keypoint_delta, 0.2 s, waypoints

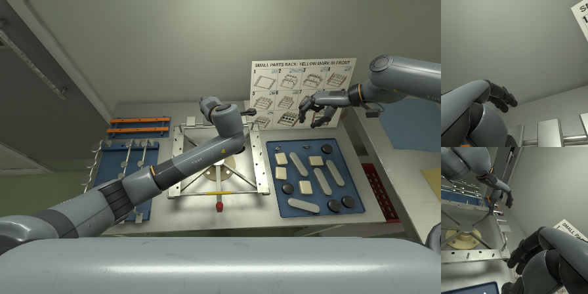R 298 524 404, -22 97 -14, -81 -10 58, 22, tips 17 27 124, 25 66 125, 6 66 124, -13 40 67. L -24 572 466, -5 97 24, 46 23 -85, 80, tips 17 0 124, 28 -96 125, 6 -99 125, -13 -40 67. Base. Head 0 60. Camera 753, 0 87 50, 100 0 0

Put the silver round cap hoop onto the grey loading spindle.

R500500500496500502503501497t500500500i500500500m500499500r500500500 L471481489491496514508505484t500490500i499511500m500512500r500500499 B500500500 E500500
